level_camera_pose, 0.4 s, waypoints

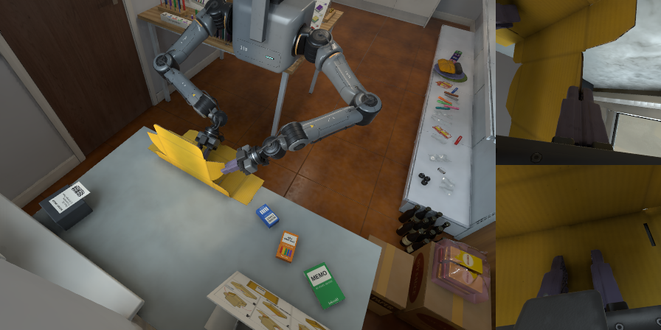R -168 914 727, -41 63 -66, -85 0 53, 30. L -38 780 580, -82 57 -6, 13 9 -99, 3. Base. Camera 1705, 5 79 61, 100 -6 0
R458729432459563434415500553030 L491695395418557494513509401003 B500500500

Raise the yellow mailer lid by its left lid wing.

R458730432459564435415500553030 L484696383429567521509538408043
